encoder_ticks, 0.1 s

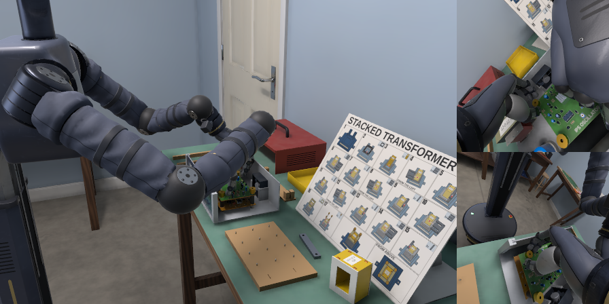R joints 54 28 -57 86 95 -100 -86, 460 -101 892, 0 0 -100, -74 67 0, 20, tips 15 29 124, 23 63 125, 7 64 125, -10 40 66, -21 40 59. L joints 43 17 -55 105 19 -88 48, 534 15 890, 0 0 -100, -98 20 0, 20, tips 15 -29 125, 24 -65 126, 6 -64 126, -10 -40 66, -22 -39 59. Torso joints 707. Base. Camera 244 -1077 1397, 22 90 -37, 97 -24 -2
2667,2370,1403,3023,3133,914,1068,20,15,29,124,23,63,125,7,64,125,-10,40,66,-21,40,59,2533,2246,1420,3244,2262,1046,2590,20,15,-29,125,24,-65,126,6,-64,126,-10,-40,66,-22,-39,59,707,0,0,2048

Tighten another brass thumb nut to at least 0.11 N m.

2667,2367,1399,3021,3130,912,1065,12,15,33,124,24,60,126,7,59,125,-10,40,66,-21,39,59,2532,2243,1421,3241,2262,1040,2594,9,15,-35,125,24,-59,126,6,-58,126,-10,-40,66,-21,-39,59,707,0,0,2048
